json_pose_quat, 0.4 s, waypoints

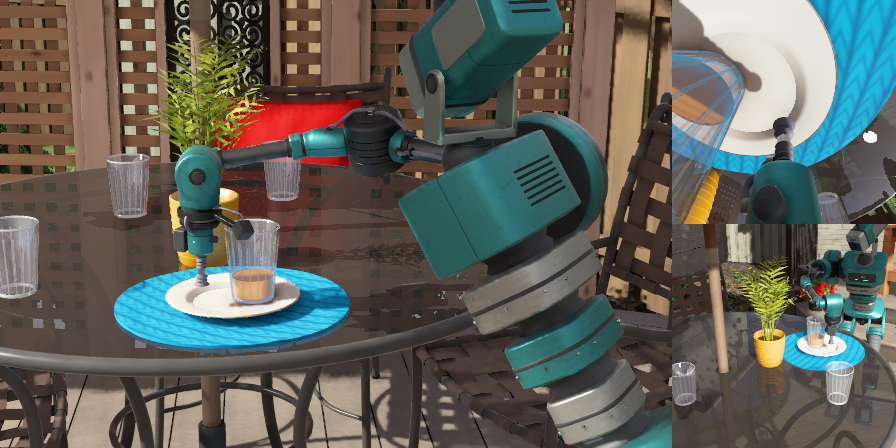R 583 -54 796, 0 0 -100, -14 99 0, 40. Camera -484 1269 1370, 51 -82 -27, -85 -53 0
{"arm": {"position": [0.583, -0.054, 0.796], "rotation": [0.001, -0.072, 0.997, 0.000], "gripper": 0.040}}

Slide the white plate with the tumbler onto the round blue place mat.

{"arm": {"position": [0.573, -0.030, 0.881], "rotation": [0.005, -0.074, 0.997, 0.001]}}
